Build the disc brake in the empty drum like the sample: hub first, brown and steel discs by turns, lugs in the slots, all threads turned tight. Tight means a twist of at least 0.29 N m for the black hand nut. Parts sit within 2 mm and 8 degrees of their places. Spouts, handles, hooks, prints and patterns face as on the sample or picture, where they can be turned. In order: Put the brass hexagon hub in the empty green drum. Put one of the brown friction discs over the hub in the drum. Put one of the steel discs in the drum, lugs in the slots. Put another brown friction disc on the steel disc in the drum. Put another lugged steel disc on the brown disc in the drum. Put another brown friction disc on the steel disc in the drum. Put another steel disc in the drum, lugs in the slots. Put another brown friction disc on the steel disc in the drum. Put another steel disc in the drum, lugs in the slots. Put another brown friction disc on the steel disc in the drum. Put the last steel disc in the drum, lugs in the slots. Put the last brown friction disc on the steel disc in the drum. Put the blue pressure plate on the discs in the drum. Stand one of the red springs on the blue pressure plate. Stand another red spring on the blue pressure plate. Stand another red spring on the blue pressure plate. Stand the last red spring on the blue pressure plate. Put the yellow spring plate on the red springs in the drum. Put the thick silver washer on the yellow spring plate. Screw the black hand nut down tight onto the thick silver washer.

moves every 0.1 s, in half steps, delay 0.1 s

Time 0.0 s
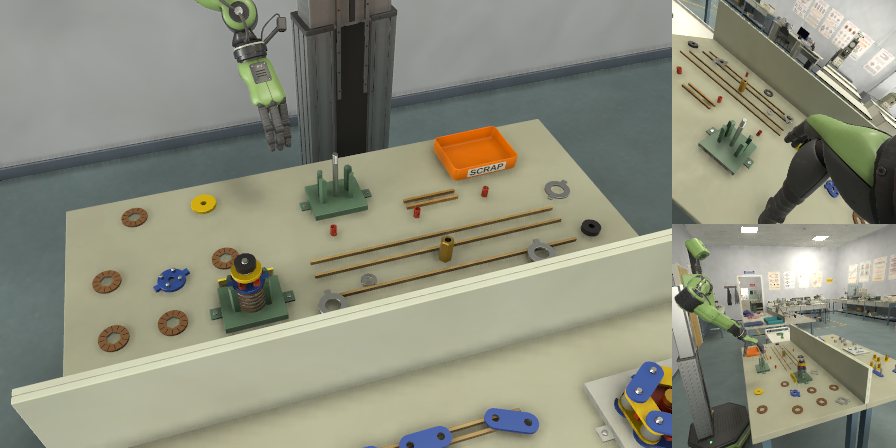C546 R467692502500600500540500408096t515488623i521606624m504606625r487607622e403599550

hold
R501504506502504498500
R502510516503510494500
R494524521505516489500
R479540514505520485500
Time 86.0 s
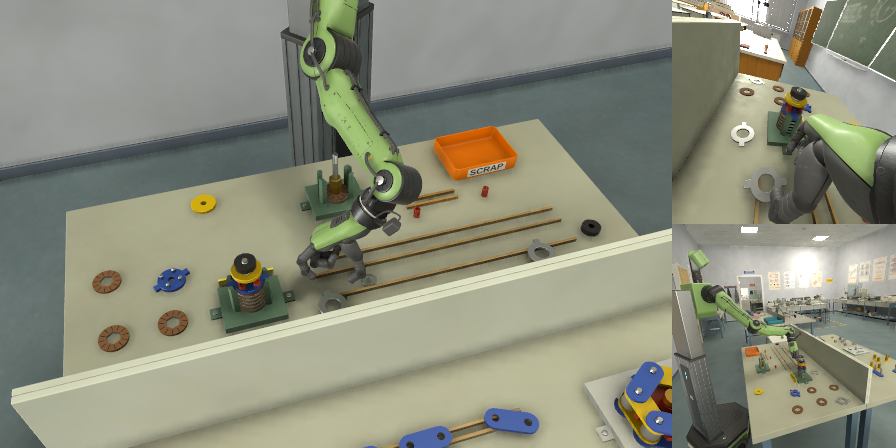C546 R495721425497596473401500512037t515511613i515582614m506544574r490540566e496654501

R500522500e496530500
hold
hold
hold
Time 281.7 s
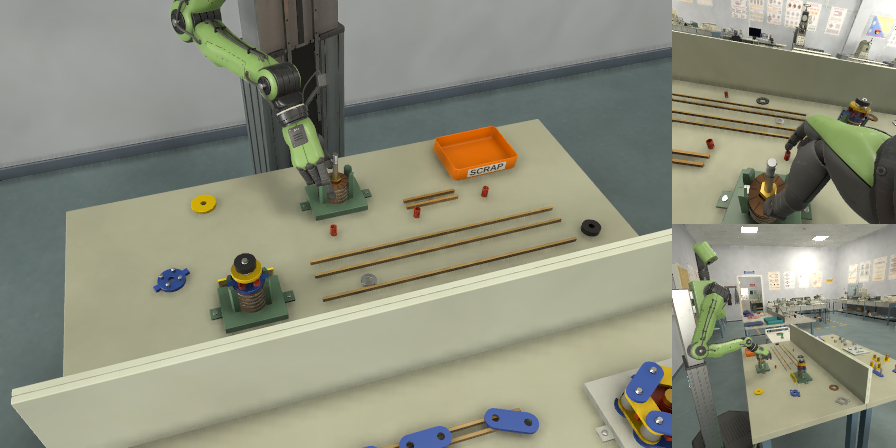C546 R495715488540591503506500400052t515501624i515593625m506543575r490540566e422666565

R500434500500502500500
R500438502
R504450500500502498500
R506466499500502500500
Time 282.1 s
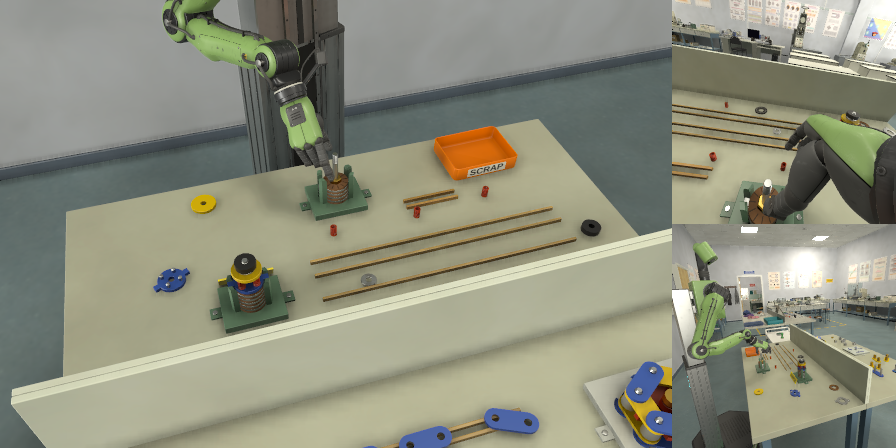C546 R494702488540592502505500400052t515501624i515593625m506543575r490540566e418664562

R506482499
hold
hold
hold
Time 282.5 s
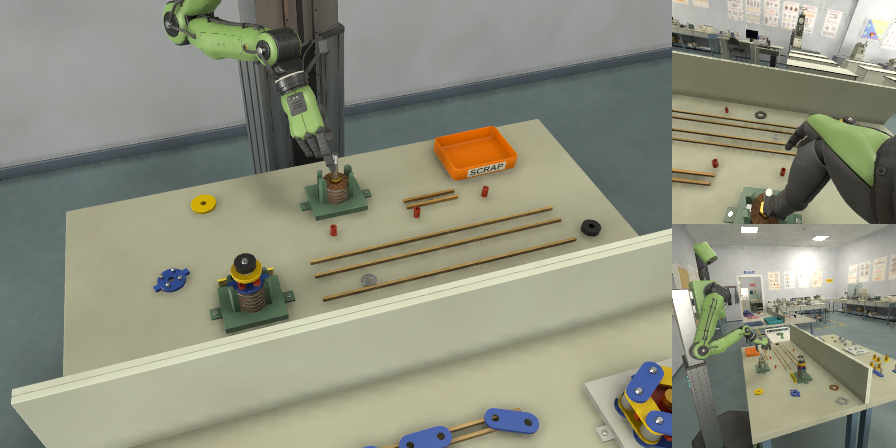C546 R495697488540592502504500400052t515501624i515593625m506543575r490540566e419665561

hold
R498510478500502502500
R496518454499504508500
R493524426499508512500
R489524409500510516500
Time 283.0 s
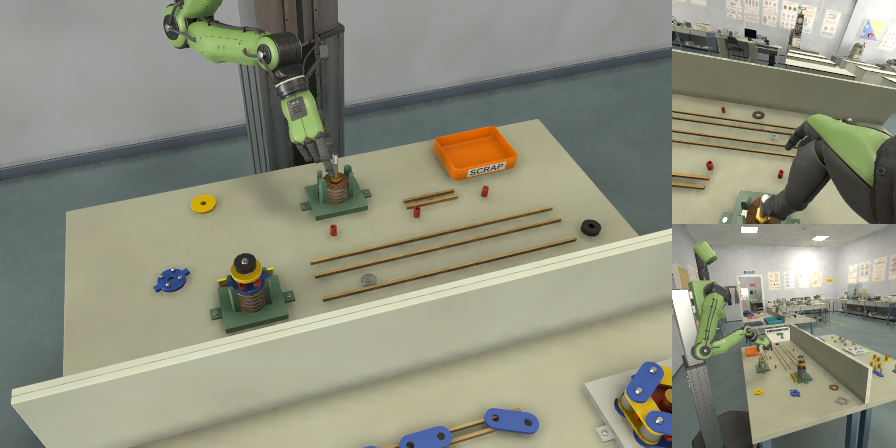C546 R495699484538592501503500400052t515501624i515592625m506543575r490540566e420666556

R482520395498512516500
R477512390496514517500
R473500386496518517500
R471492386496520517500
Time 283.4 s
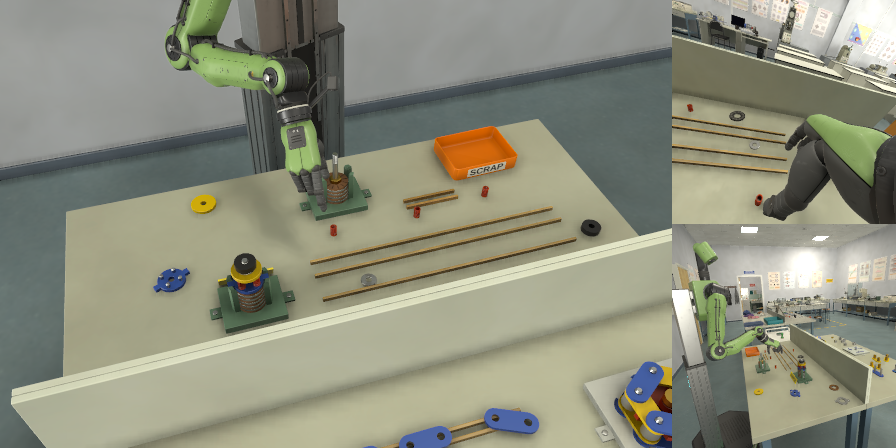C546 R491704464528596497494498400052t515501624i515592625m506543575r490540566e423670539

R467482389495520515500
R463476393495520515500
R460468395495522513500
R456464400495524511500
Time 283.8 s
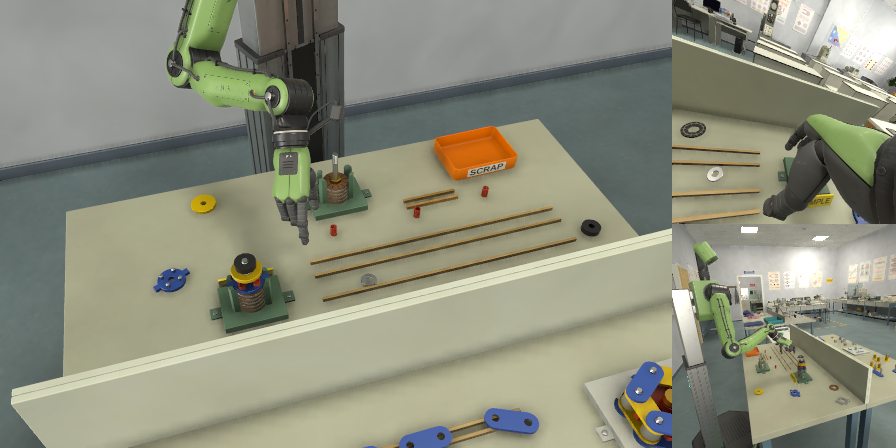C546 R485701441517598491481494402052t515501624i515593625m506543575r490540566e427669520

R452456402495524509500
R451452406495524509500
R449446411495526507500
R446440417495528507500
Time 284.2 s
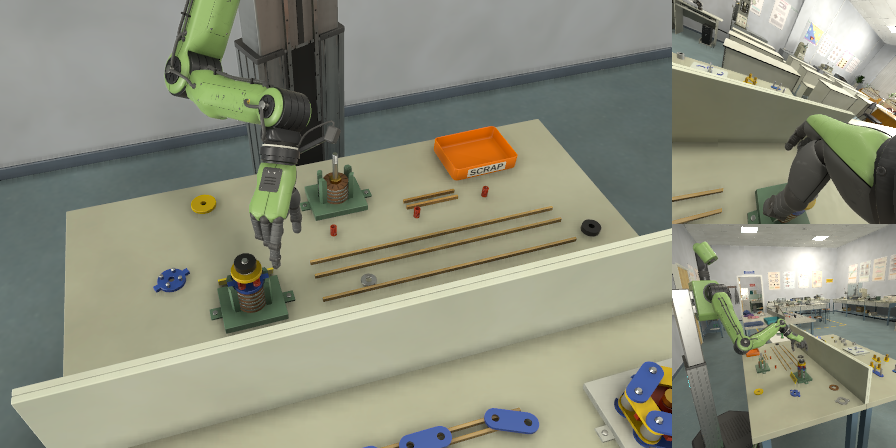C546 R476693421508599486465490407052t515501624i515593625m506543575r490540566e430664505

R442436421494528505500
R438432426494528505500
R435430432496530502500
R434426438496530502500
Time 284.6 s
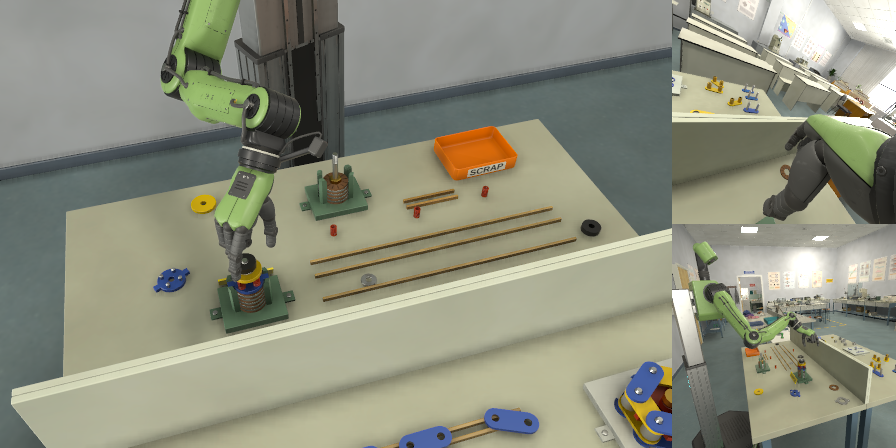C546 R464681404502598482448485416052t515501624i515592625m506543575r490540566e432656492

R432424444496530500500
R429422451496532498500
R426422459496534496500
R424420465496534496500
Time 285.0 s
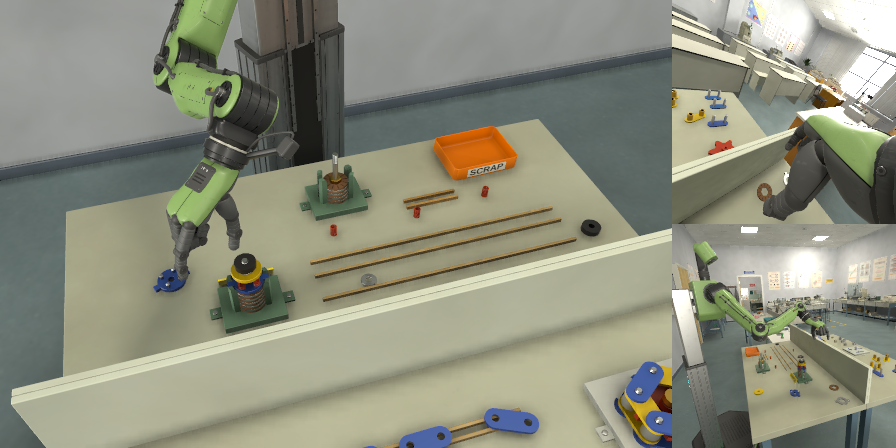C546 R450665392498598480431484430052t515501624i515592625m506543575r490540566e433646481

R427424473497532494500
R432430481497528494500
R447448489498522496500
R463466496500516496500
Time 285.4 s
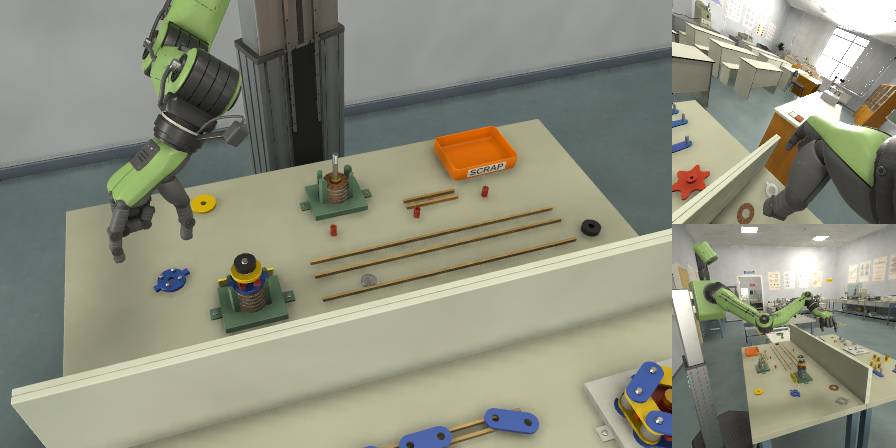C546 R436650386497598479416486447052t515501624i515593625m506543575r490540566e433635474

R482482500
R494492501
hold
hold
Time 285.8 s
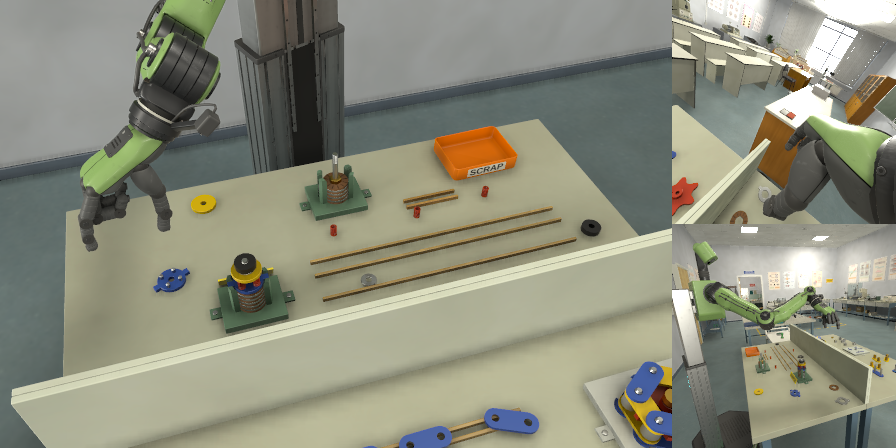C546 R431645385497598479412487454052t515501624i515592625m506543575r490540566e432632472

hold
R500506500
R500512500e498514500
R500522500e500524500
R500530500e500534500
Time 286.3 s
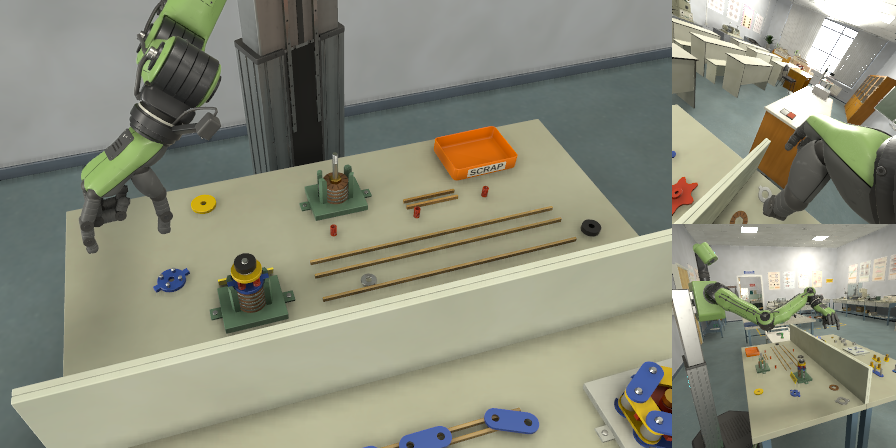C546 R431647385497598479412487454052t515501624i515593625m506543575r490540566e432632472

R500538500e498538500
R500548502e498546502
R502554502e498550502
R502558500e498552504
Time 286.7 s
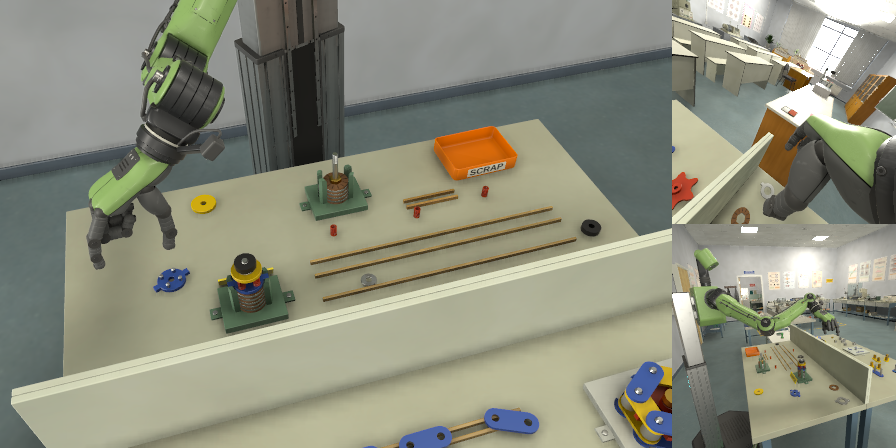C546 R431656385497598479412487454052t515501624i515592625m506543575r490540566e432640472

R500552500e500548502
R500544500e500544500
R500540500e500544500
R500542500e500546500
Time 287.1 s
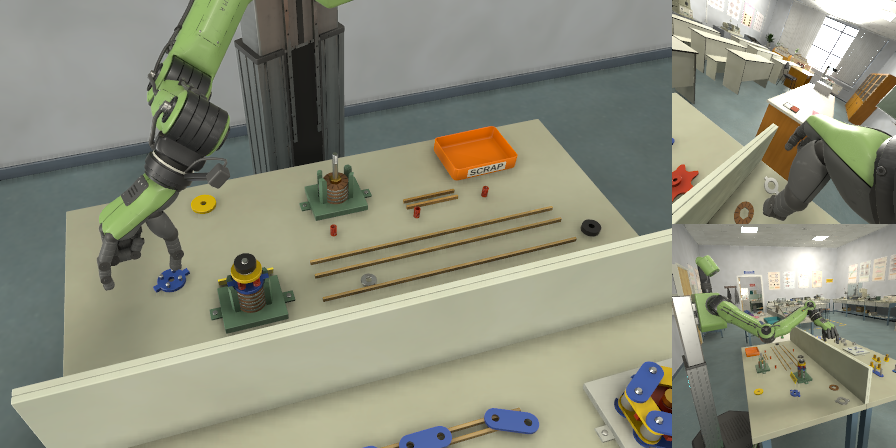C546 R431666385497598479412487454052t515501624i515592625m506543575r490540566e432650472

R500548502e498548502
R500546502e498546502
R500542500e500544500
R500542500e500544500
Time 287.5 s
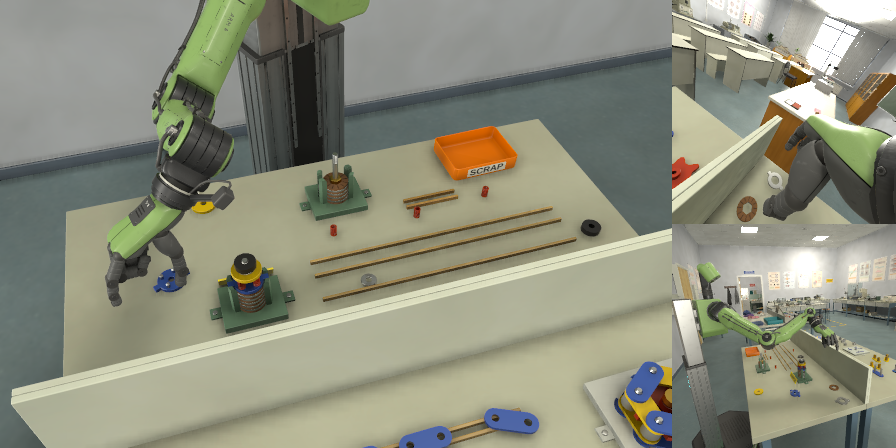C546 R431676385497598479412487454052t515501624i515592625m506543575r490540566e432660473

R500546500e500546500
R500550502e498548502
R500546500e500546500
R500544500e500546500
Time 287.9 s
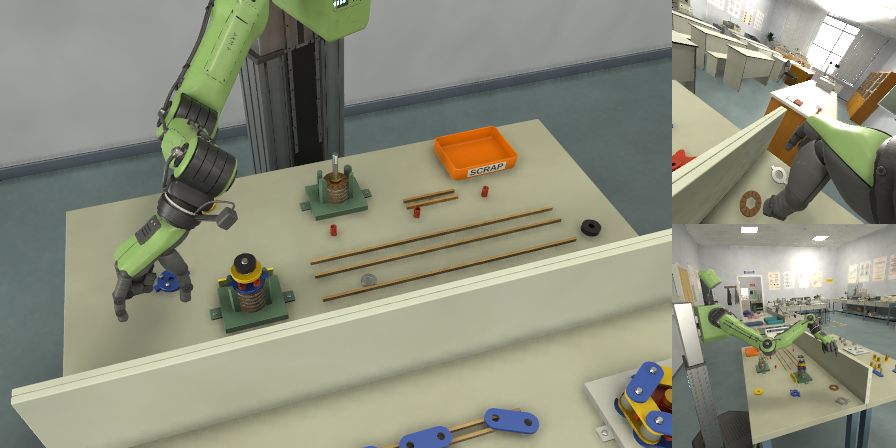C546 R431685385497598479412487454052t515501624i515592625m506543575r490540566e432669472

R500546500e500546500
R500548502e498548502
R500546502e500546500
R502546500e500546500
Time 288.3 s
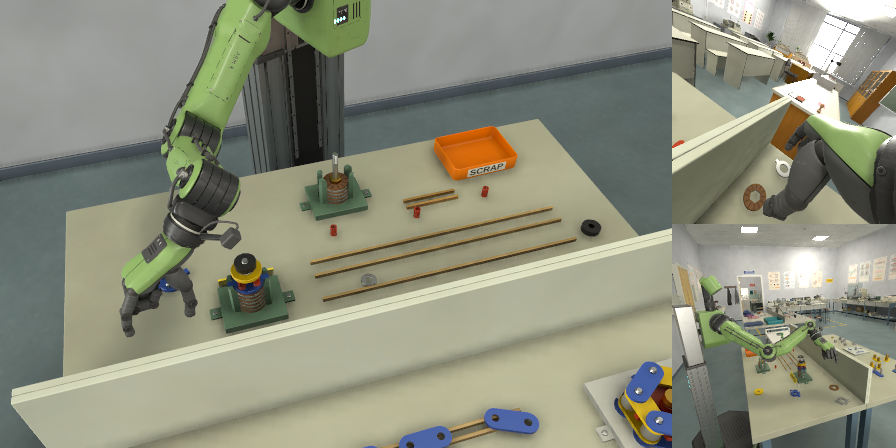C546 R431695385497598479412487454052t515501624i515592625m506543575r490540566e432679473

R500542500e500544500
R500544500e500546500
R500544500e500546500
R500546500e500546500
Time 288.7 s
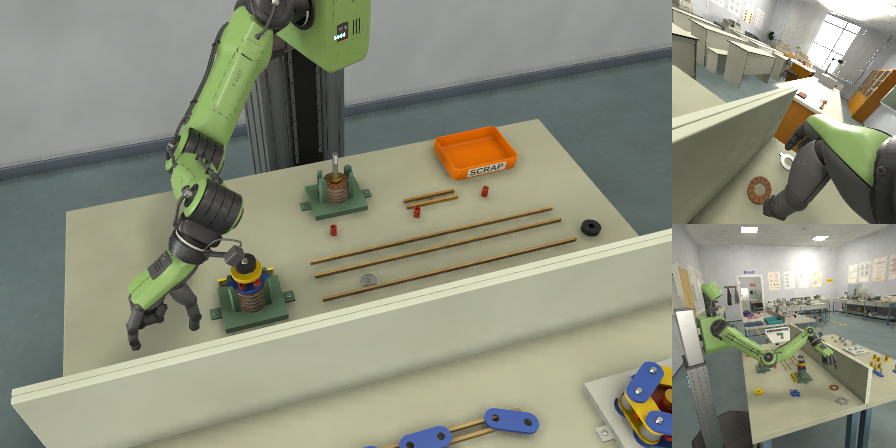C546 R431704385497598479412487454052t515501624i515592625m506543575r490540566e432688472

R500544502e500546500
R500540502e500544500
R500532500e500540498
R500522500e500528498
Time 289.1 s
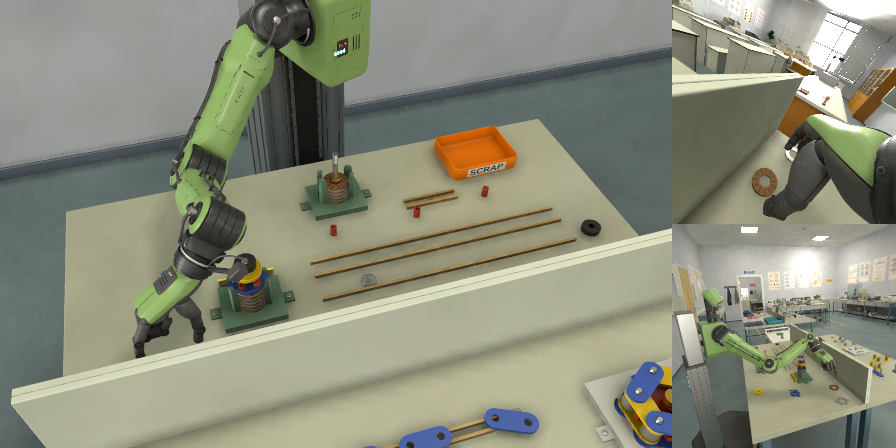C546 R431713385497598479412487454052t515501624i515592625m506543575r490540566e432698472

R500514502
hold
hold
hold
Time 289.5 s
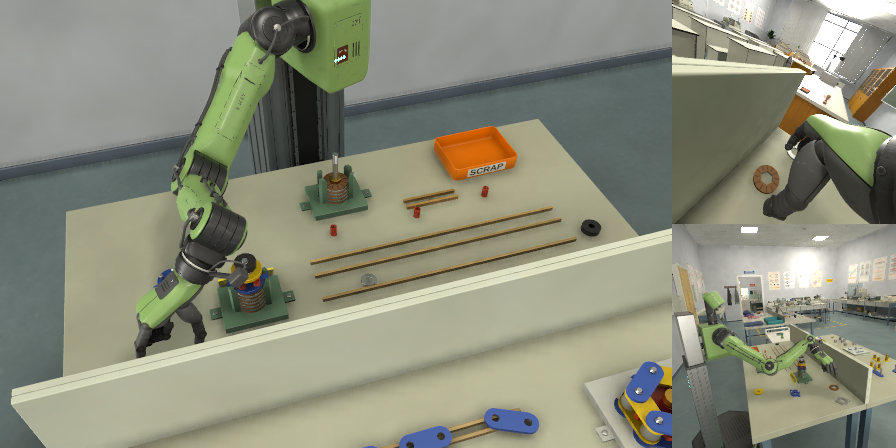C546 R431715385497598479412487454052t515501624i515592625m506543575r490540566e432701472

R481508494498508498500t500501500i500497499
R461512488497516494500t500506495i500494495
R436518482497526492500t500507493i500494493
R422526484495532490500i500495492
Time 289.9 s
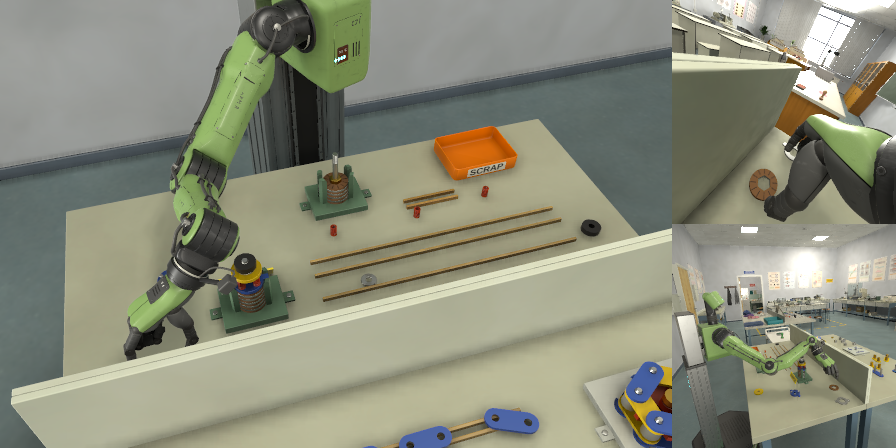C546 R426717384498597478409489460045t515505622i515587622m506543575r490540566e431701472

R410532489495536488500t500504493i500497493
R407534493495538488500t500504498i500498500m500500499
R410532501495536490500t500502497i500499498m500501500
R420530508495532492500
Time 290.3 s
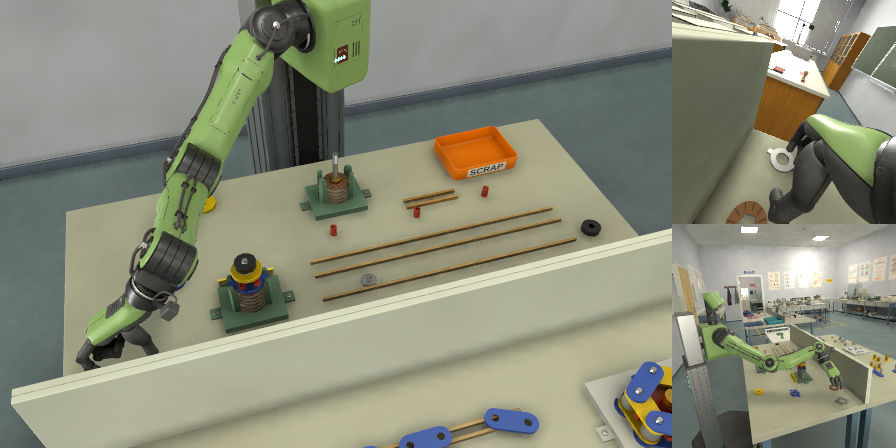C546 R407723381500597475401496485037t515511615i515583616m506543574r490540566e430696470

R439524510495524494500
R459516508498518496500
R480508506m500499500
hold
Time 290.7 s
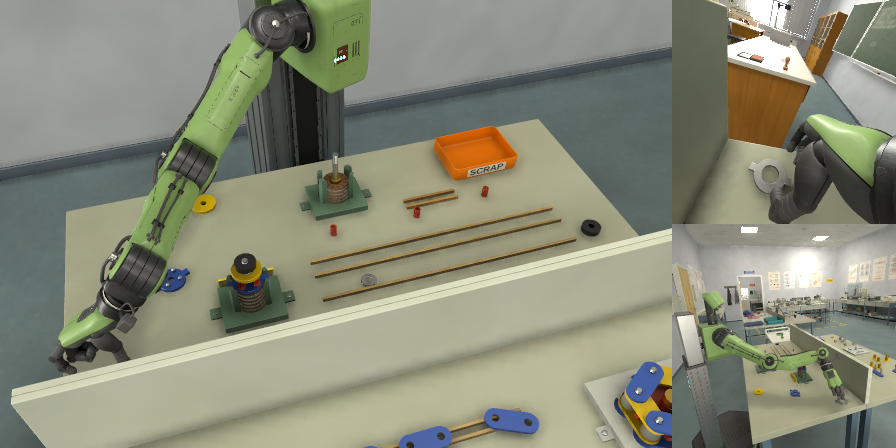C546 R396728383500596473400500501037t515511613i515582614m506544575r490540566e428692470

hold
hold
R500500500
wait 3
R501510488500492500500
R502522478500484500500
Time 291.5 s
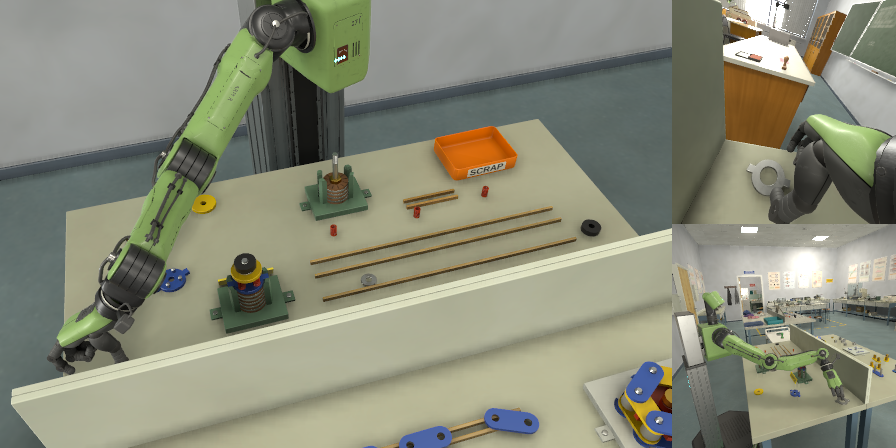C546 R395728383500596473400500501037t515511613i515582614m506543575r490540566e428692470

R502534476500482500500
R502538480498484500500
R501532488
R500522496
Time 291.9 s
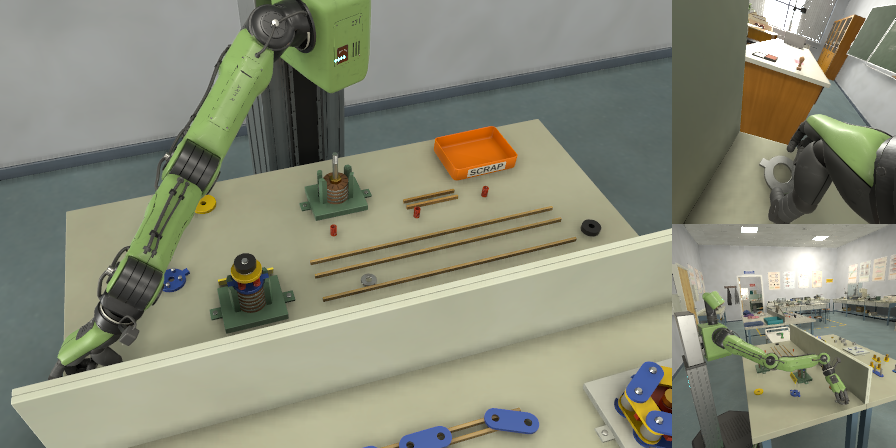C546 R396735378503596473401500489037t515511613i515582614m506543575r490540566e430692469

R500512500
R502506500500500500500
hold
hold
R500506500t501505494i501496494
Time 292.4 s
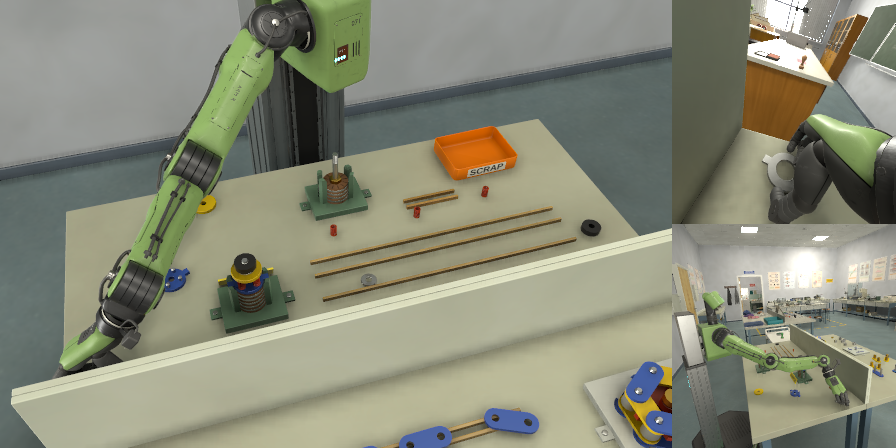C546 R396737378503596472401500488036t515511613i515582614m506543575r490540566e431692469

R500512500
R500512500i501496495
R500508502t500500499i500501500
Rt499502501i500498501m500500499r500500499
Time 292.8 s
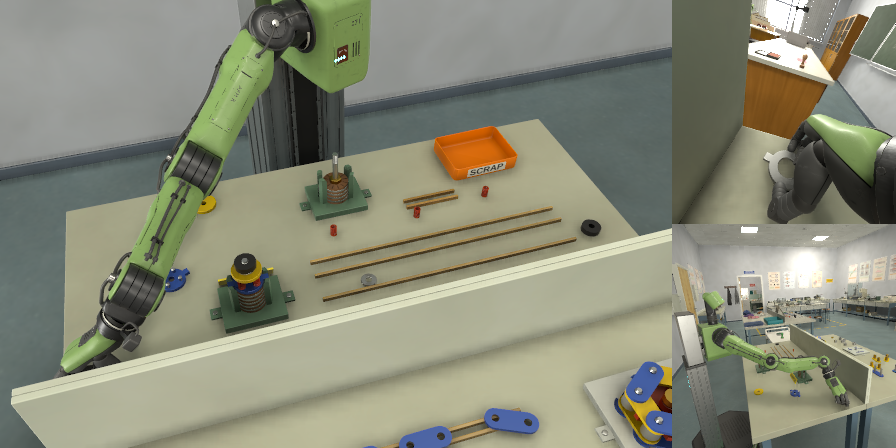C546 R396738378504596472401500488031t516516607i516579608m506543575r490540566e431693469

Rt499504500i500496500m500500497r500500497
hold
Rm500500497r500500497
R500496498i501496499m500500497r500500497
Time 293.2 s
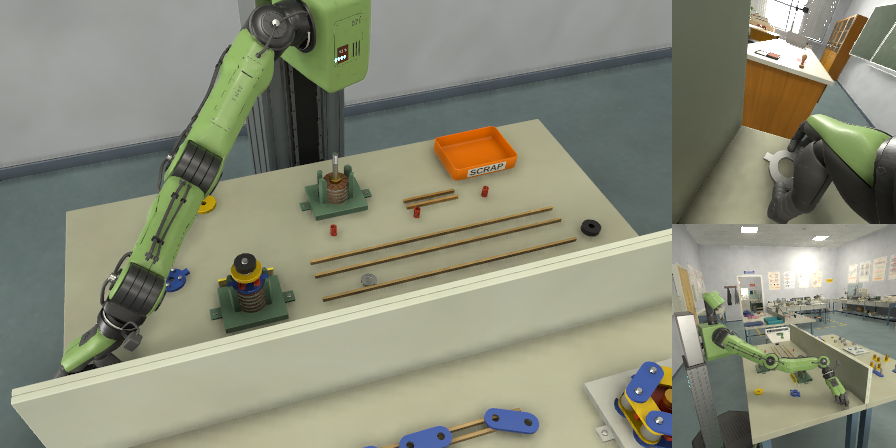C546 R396738378503596472401500488030t516516607i516579608m506543572r490540564e431693469

R500484498m500500497
R502462498m500500497r500500497
R508444499500498504500
R530436501499488512500t501504499i500495499m500500497r500501498
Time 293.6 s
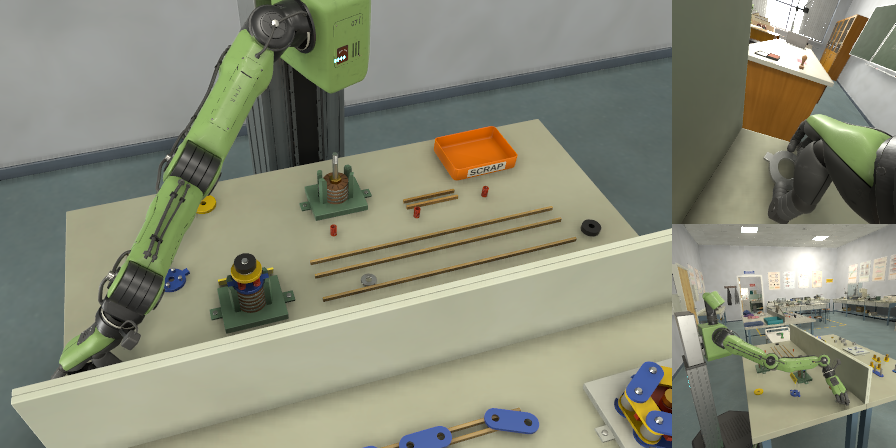C546 R396735378503596472401500488030t515516608i516578608m506543568r490540560e430692469

R551442503500476520500
R569452509502470522500
R576462517502470522500m500501498r500501498
R583470528502468522500
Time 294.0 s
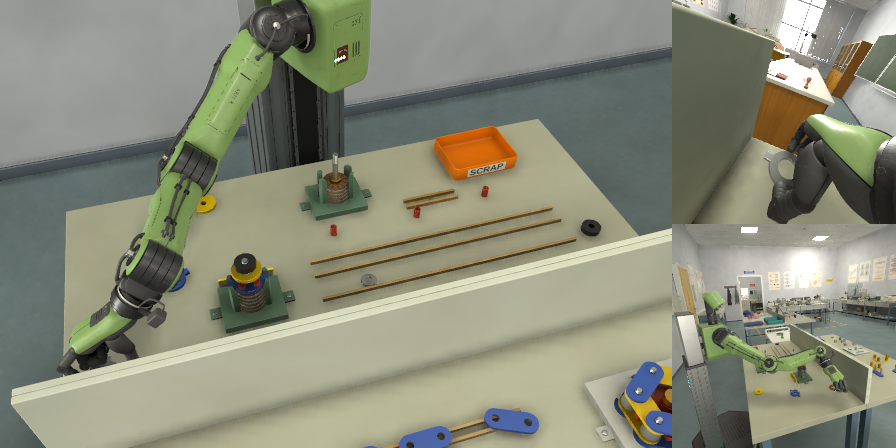C546 R404724379496596473404489475030t516516608i516578608m506543566r490541558e427696471

R584478536504468522500
R587484546504466522500
R588488554504466520500
R582494560506468518500
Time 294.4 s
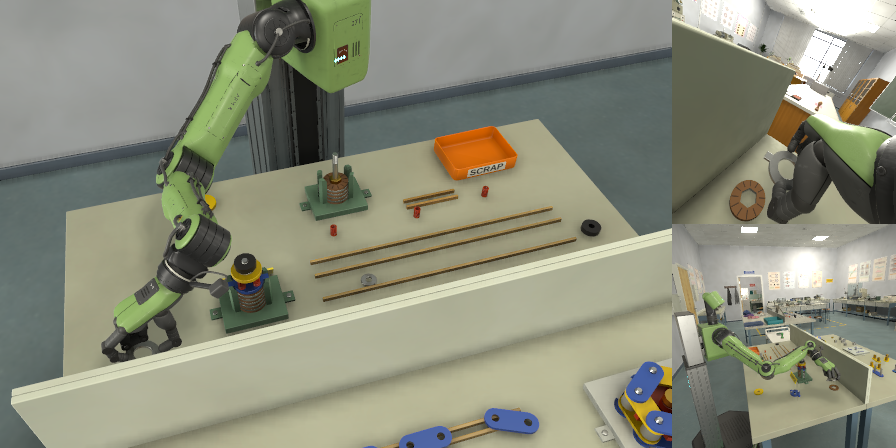C546 R421719386486595472415475454031t516516608i516578608m506544564r490542557e423703477

R572498559506472516500
R555500549505478512500
R538500534505486508500
R520500516
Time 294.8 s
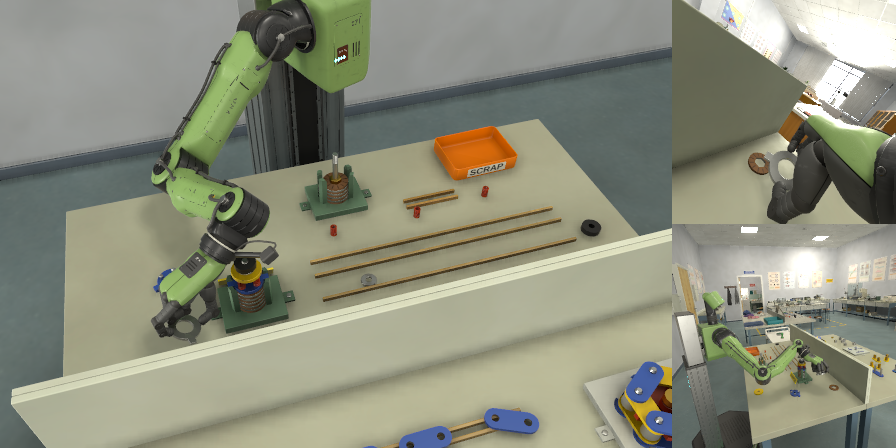C546 R435718398481594472429467438031t516516608i516578608m506544564r490542557e419707483

R509500505502498500500
hold
hold
hold
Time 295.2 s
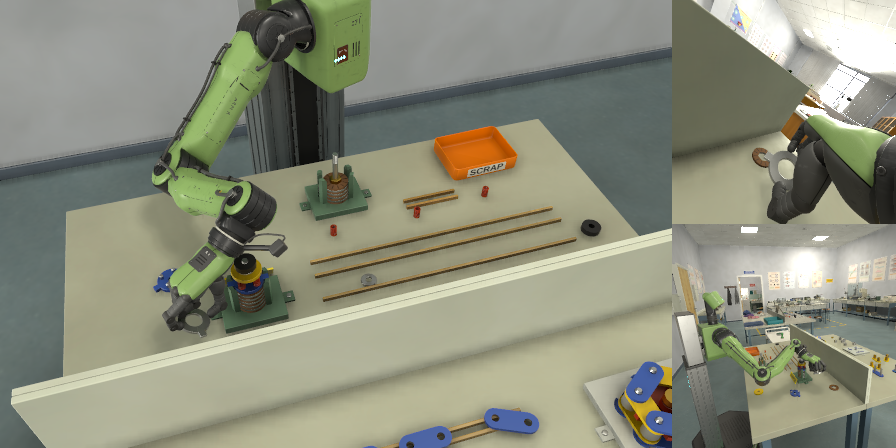C546 R438718400480594473432467435031t516516608i516578608m506544564r490542557e420708483

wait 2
R500492500
R500484500e500484500
R500474500e498474500
R500466502e498464502
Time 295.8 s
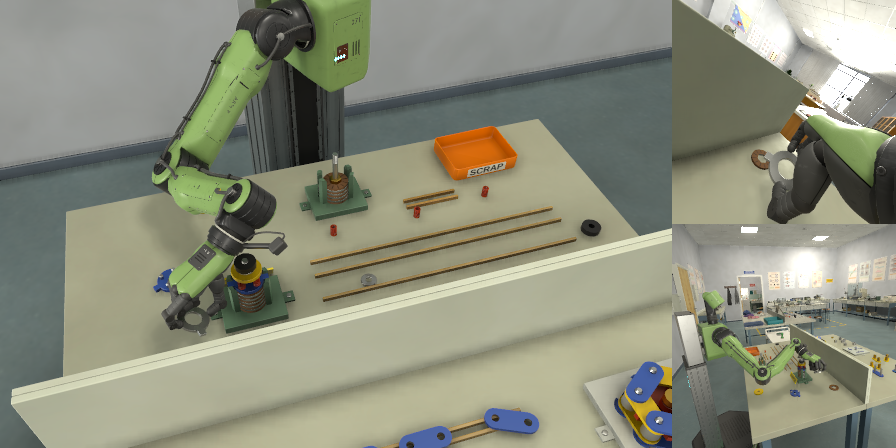C546 R438716399480594473431467435031t516516608i516578608m506544564r490542557e420707483

R500460502e498460500
R500452500e500454500
R500446500e500452498
R500442502e502450496
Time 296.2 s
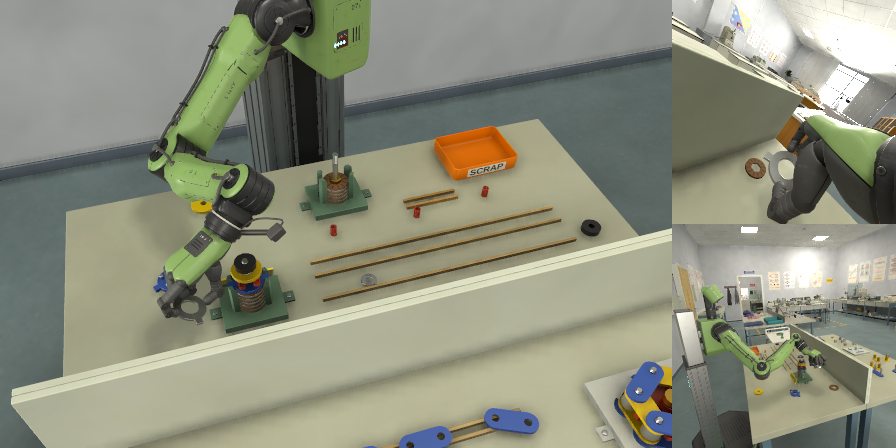C546 R438707400480594473431467435031t516516608i516578608m506544564r490542557e420698483

R500444502e500450498
R500450502t499504499r500501500e500452500
R500450500e500452500
R500450500e500452500
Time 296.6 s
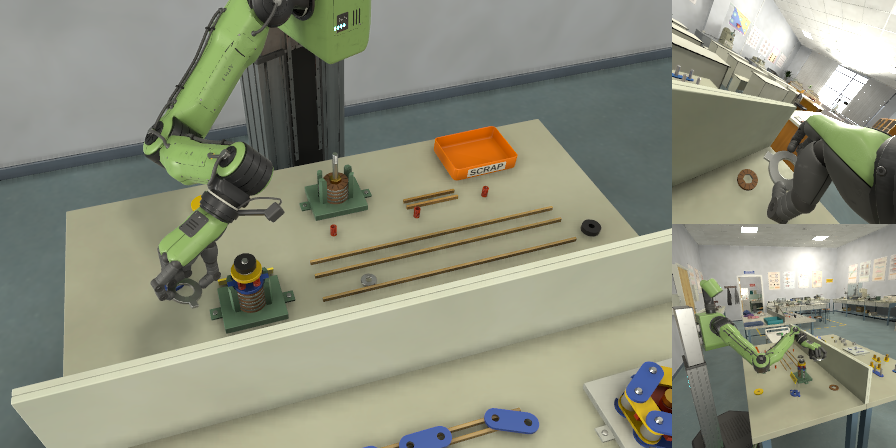C546 R438696400480594473431467435031t516516608i516578608m506544564r490543557e420688482

R500452500e500452500
R500454502e498454500
R500452502e500454500
R500450500e500454500
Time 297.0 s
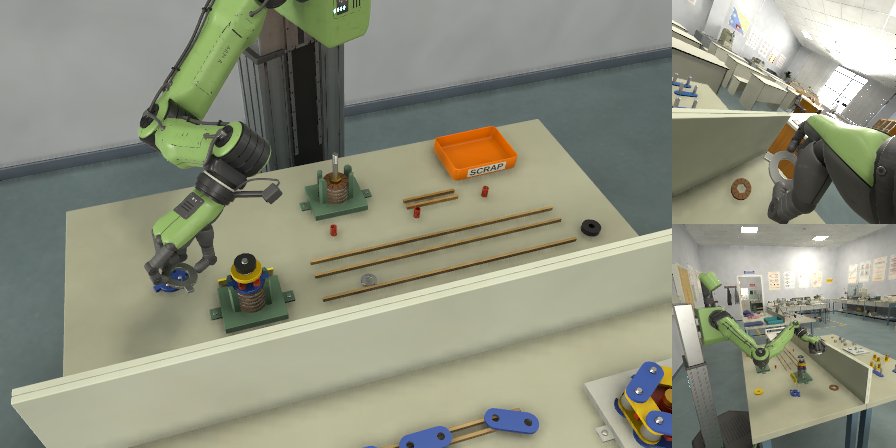C546 R438686400480594473431467435031t516516608i516578608m506544564r490543557e420678482

R500452500e500454500
R500454500e498454500
R500452502e498454500
R500450502e500454500
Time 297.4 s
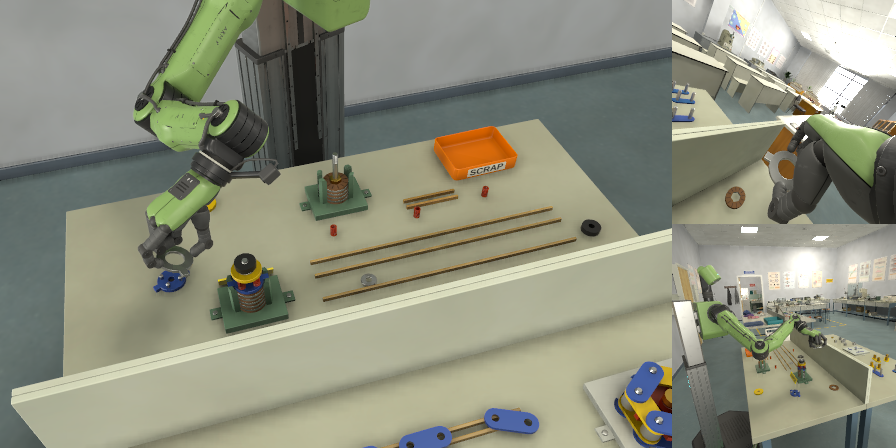C546 R438676400480594473431467435031t516516608i516578608m506544564r490543557e420669482

R500454502e500456500
R500454500e500456500
R500454500e500454500
R500454500e500454500
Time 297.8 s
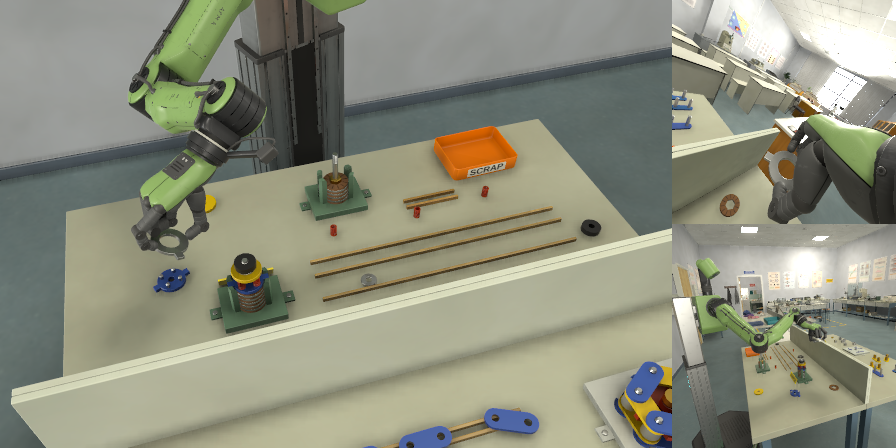C546 R438667400480594473431467435031t516516608i516578608m506544564r490543557e420659482

R500452502e500454500
R500452502e500454500
R500452500e500454500
R500454500e500454500
